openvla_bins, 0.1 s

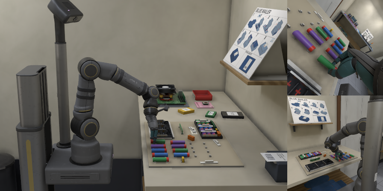R 45 203 1658, -2 96 27, 4 27 -96, 5, tips 13 26 104, 15 51 105, 5 37 57. Base. Camera 668, 1 -96 -27

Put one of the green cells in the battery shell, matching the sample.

128 121 128 128 126 128 0 128 128 128 128 128 128 128 128 128 128 128 128
